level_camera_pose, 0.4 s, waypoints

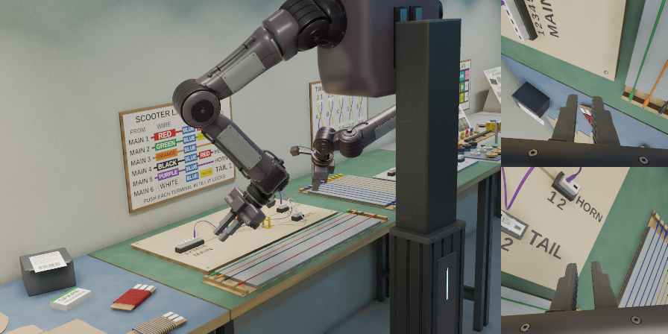R 183 549 1939, -12 82 56, 9 -56 83, 15. L -109 563 1553, -71 70 -7, 54 48 -69, 15. Base. Camera 1442, -1 24 97, 100 5 0
R546637735488582556509444583015 L473641638429570493554548431015 B500500500

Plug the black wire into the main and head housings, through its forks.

R557639731509581558470447579015 L477650619447573457571510430015
